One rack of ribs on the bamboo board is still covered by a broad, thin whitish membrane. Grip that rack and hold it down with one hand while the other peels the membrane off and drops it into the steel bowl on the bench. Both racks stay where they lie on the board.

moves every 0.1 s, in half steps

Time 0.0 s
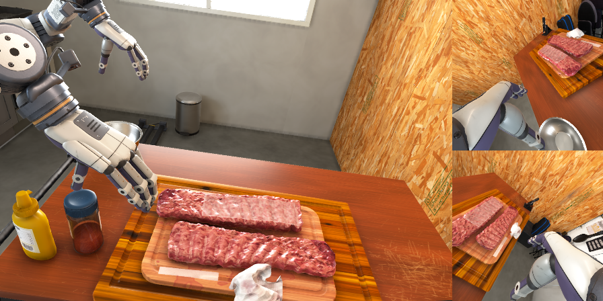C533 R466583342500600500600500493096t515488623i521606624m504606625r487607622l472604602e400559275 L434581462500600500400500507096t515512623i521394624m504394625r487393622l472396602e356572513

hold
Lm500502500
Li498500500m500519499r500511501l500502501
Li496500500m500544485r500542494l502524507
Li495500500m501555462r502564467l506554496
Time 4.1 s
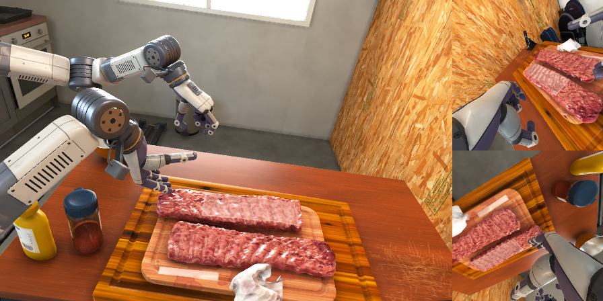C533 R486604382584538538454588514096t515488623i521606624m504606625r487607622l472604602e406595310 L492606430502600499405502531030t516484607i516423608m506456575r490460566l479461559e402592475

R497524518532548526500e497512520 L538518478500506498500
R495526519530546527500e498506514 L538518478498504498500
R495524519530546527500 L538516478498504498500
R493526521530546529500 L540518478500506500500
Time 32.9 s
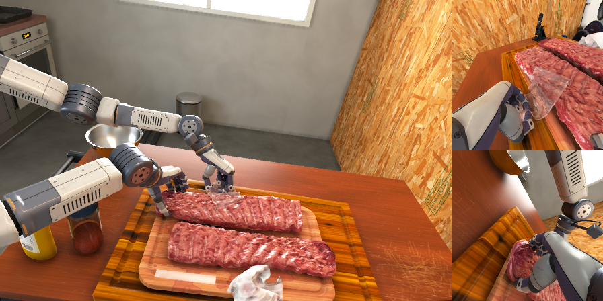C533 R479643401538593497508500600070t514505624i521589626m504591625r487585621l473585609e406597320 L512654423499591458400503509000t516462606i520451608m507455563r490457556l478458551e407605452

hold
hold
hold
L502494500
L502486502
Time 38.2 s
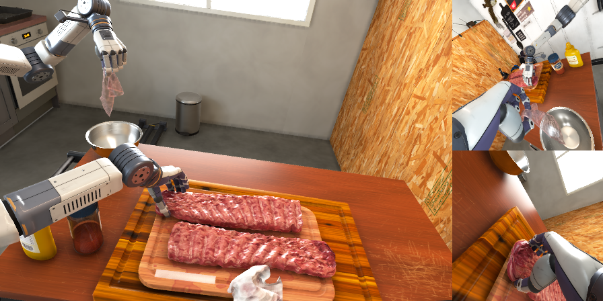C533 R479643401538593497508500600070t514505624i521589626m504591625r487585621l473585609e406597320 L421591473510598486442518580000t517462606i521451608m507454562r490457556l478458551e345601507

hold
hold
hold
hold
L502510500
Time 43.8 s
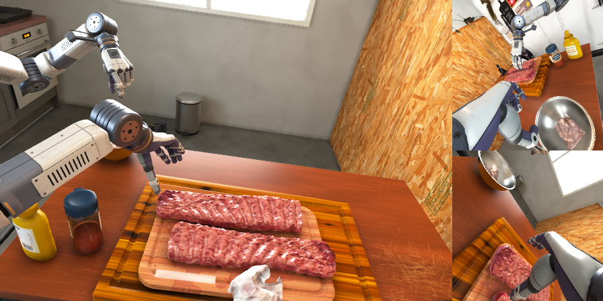C533 R475616398538593497508500600096t515488623i521606624m504606625r487606621l472604602e409585311 L424605478510598486442518580040t515491616i515416617m506456574r490460566l479461559e342609503

R493466493
R496484497
hold
hold
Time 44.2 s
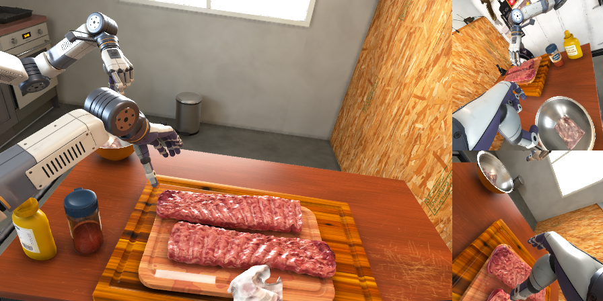C533 R474611397537593497508500600096t515488623i521606624m504606625r487606621l472604602e409583310 L424606478510598486442518580040t515491616i515416617m506456574r490460566l479461559e342609503

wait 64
R500500498 L500500498t500500499i500501499
R497494491 L507502493500498500500t501489491i501512491
R495488483 L519506485500494502500t500497500i500503500
R489476468 L537512470499486504500t500491499i501508499m500500498r500500498l500499498
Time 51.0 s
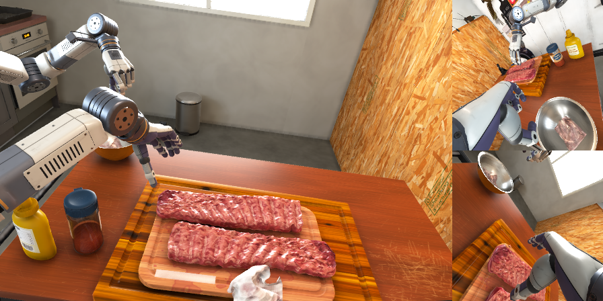C533 R474610395537593497508500600096t515488623i521606624m504606625r487606621l472604602e409583309 L425606476510598486441517579029t516484611i516424612m506456574r490460566l479461559e343609504

R485466455 L554518454499480506500t500500496i500500496m500500501r500500501l500500501
R481458444 L570524441497474508500t501494493i501505493m500500501r500500501l500500501
R480456438 L580528430496470510500t500499499i500501500m500500499r500500499l501500500
R480454438 L585530427496466510500t500501498i500502499m500500499r500500499l501500500
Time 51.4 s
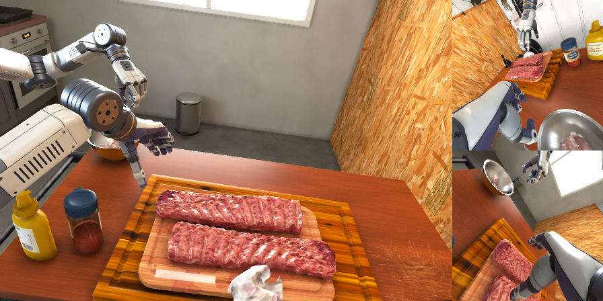C533 R471604387538593497508500600096t515488623i521606624m504606625r487606621l472604602e408581299 L436610467507599486430515569024t516481608i516426608m506456575r490460566l478461560e350606504

R479456440 L587530427498466510500t500499498i501504498
R479458442 L587530427497468508500t501492495i502510494m500500498r500500499l500500499
R482462446 L589530427497468508500t501498499i500500499m500500501r500500501l500500501e588530447
R486470461 L587530427496466510500
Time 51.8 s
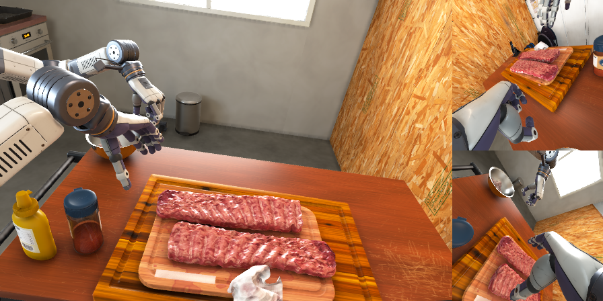C533 R466595374538593497508500600096t515488623i521606624m504606625r487606621l472604602e405578289 L453616453503599485415510552017t516477605i517433606m506456572r490460565l479461559e365607498

R492480474 L587530425496466510500l500500501
L585534429498468510500
R501498496 L582538432499468508500
L568542440499472506500
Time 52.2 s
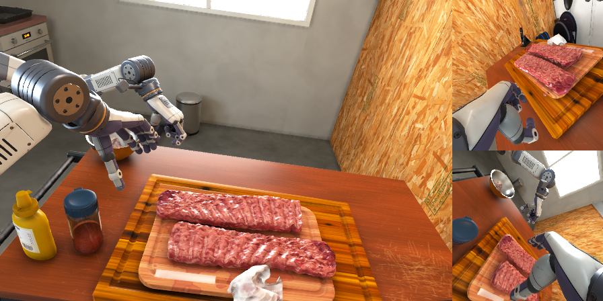C533 R465592370537593497508500600096t515488623i521606624m504606625r487606621l472604602e404577286 L470623438499599484405504531022t517479606i517428607m506456574r490460566l479461560e382612484

L555544450499480504500
L541546458500490502500
R498500502 L536548463
L529552468
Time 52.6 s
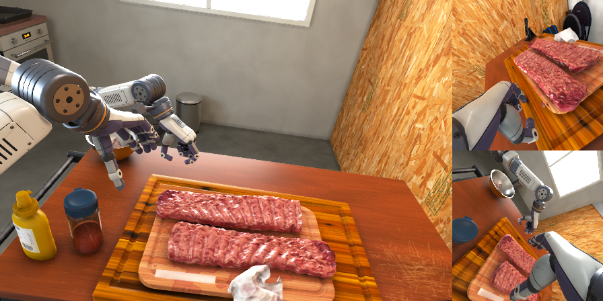C533 R465591370537593497508500600096t515488623i521606624m504606625r487606621l472604602e404577286 L481632429498599483402501520022t517479606i517428607m506456574r490460566l479461560e389615474

L527554472
L523556471
L523554473
L515544480
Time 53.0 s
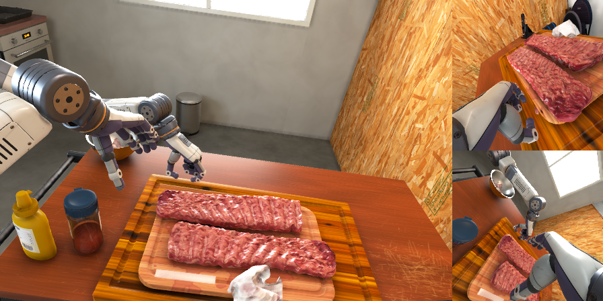C533 R465591370537593497508500600096t515488623i521606624m504606625r487606621l472604602e404577286 L487644422498598483402502520022t517479606i517428607m506456574r490460566l479461560e391618467

L512530486
L505516493
hold
hold
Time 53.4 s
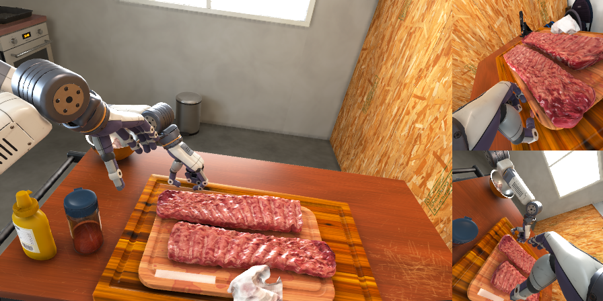C533 R465591370537593497508500600096t515488623i521606624m504606625r487606621l472604602e404577286 L488648420498599483402502520022t517479606i517428607m506456574r490460566l479461560e391619465

hold
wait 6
L500500500500496500500
L500502502500492500500
L500504502500488500500
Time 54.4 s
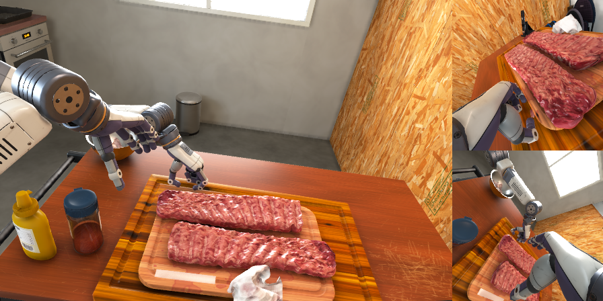C533 R465591370537593497508500600096t515488623i521606624m504606625r487606621l472604602e404577286 L488648420499599483401502517022t517479606i517428607m506456574r490460566l479461560e391620465

L500506502498486500500
L500508502500488500500
L500510500500492500500
L498514500
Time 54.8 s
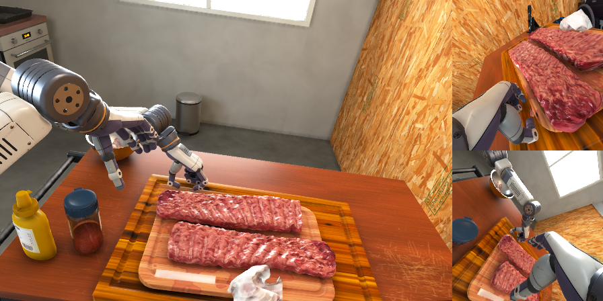C533 R465591370537593497508500600096t515488623i521606624m504606625r487606621l472604602e404577286 L488649421500598483400502510022t517479606i517428607m506456574r490460566l479461560e390621464

L498518500
L500518500
L500514500
L500508500
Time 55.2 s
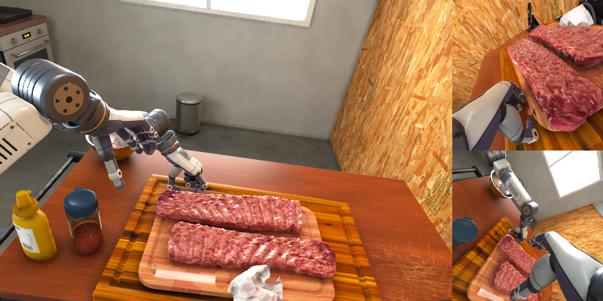C533 R465591370537593497508500600096t515488623i521606624m504606625r487606621l472604602e404577286 L488653420500598482400502509022t517479606i517428607m506456574r490460566l479461560e389622464

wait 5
L500502500
hold
hold
L500502500
hold
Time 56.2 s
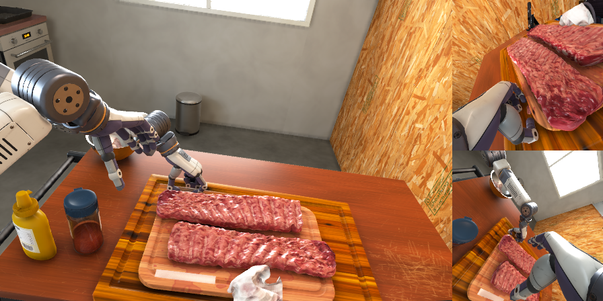C533 R465591370537593497508500600096t515488623i521606624m504606625r487606621l472604602e404577286 L488654420500598482400502509022t517479606i517428607m506456574r490460566l479461560e389622464

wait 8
Lt500495500i500505500
hold
hold
Li500505500
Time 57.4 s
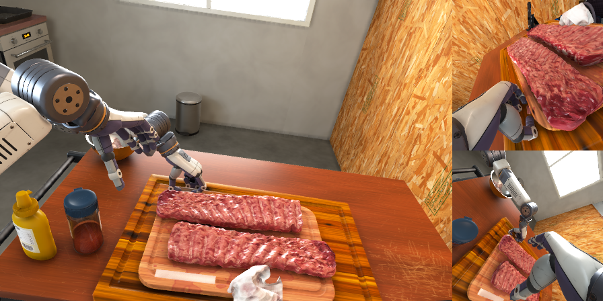C533 R465591370537593497508500600096t515488623i521606624m504606625r487606621l472604602e404577286 L488654420500598482400502509015t517475606i517432607m506456574r490460566l479461560e389622464

Lt500498500
Li501505500
Lt501497500i501505500
Lt501496500i501505500
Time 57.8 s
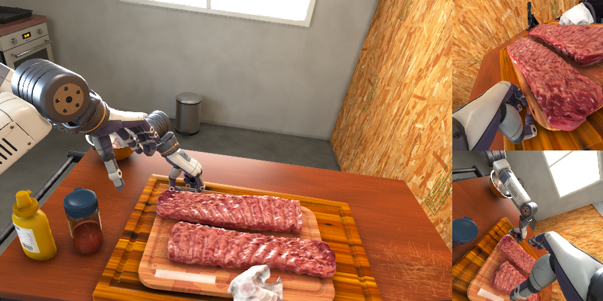C533 R465591370537593497508500600096t515488623i521606624m504606625r487606621l472604602e404577286 L488654420500598482400502509010t517472606i518438608m506457574r490460566l479461560e389622464

Li500505500
Lt500496500i500505500
Lt500497500i500505500
Lt500497500i501505500
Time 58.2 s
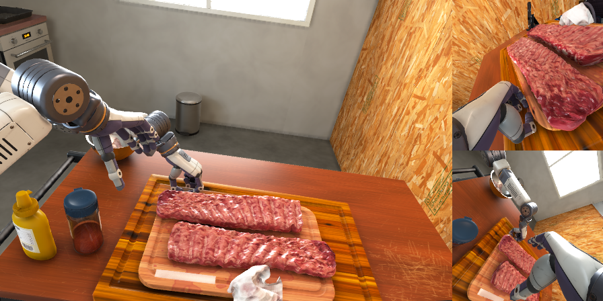C533 R465591370537593497508500600096t515488623i521606624m504606625r487606621l472604602e404577286 L488654421500598482400502509003t518468607i518443608m506457574r490460566l479461560e389622464

Lt500496500i501505500
Lt500496500i501505500
Lt500496500i501505499
Lt500496499i501505498
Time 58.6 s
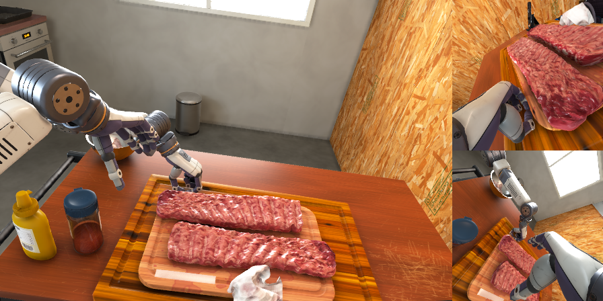C533 R465591370537593497508500600096t515488623i521606624m504606625r487606621l472604602e404577286 L488654421500598482400502509000t518464607i519448608m506457574r490460566l479461560e389622464

Li500504498
Lt500495500
hold
Lt500498499i500502499
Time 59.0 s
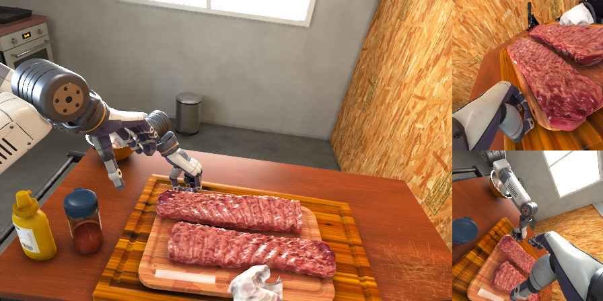C533 R465591370537593497508500600096t515488623i521606624m504606625r487606621l472604602e404577286 L488653421500598482400502509000t517461608i519450608m506456574r490460566l479461560e389622464

Lt501496497i501504497m500500498r500500498l500499498
Lm500500497r500500497l501500497
Lt501498498i501503498m500500497l501500497
Lt500498499m500500497r500500497l500500498
Lm500500497l500499498
Lr500499498
hold
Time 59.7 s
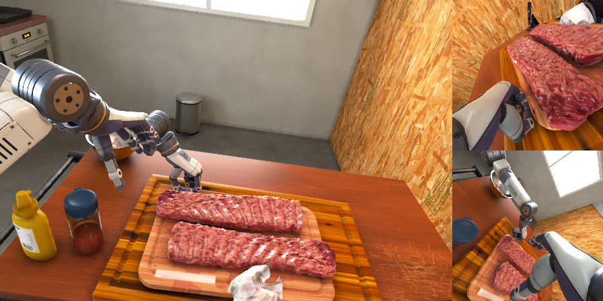C533 R465591370537593497508500600096t515488623i521606624m504606625r487606621l472604602e404577286 L488654421500598482400502509000t517461606i520451607m506456569r490459561l479460555e389622464

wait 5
Lm500500499r500499499l500500499
Lt501497499i500504498
Lm500500498r500499498
hold
Li501503499
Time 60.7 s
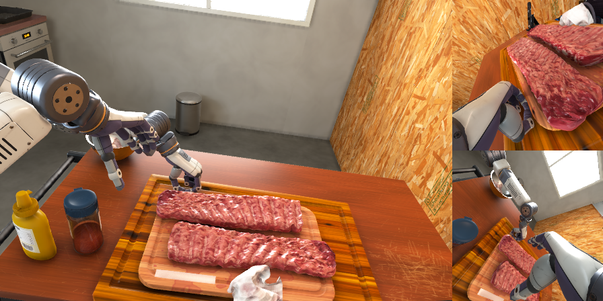C533 R465591370537593497508500600096t515488623i521606624m504606625r487606621l472604602e404577286 L488654420500598482400502509000t517461606i520451607m506456567r490458559l479460554e389622464

Lm500500501r500501500
Lt500497499r500501501
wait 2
Ll500500501
Li500503498
hold
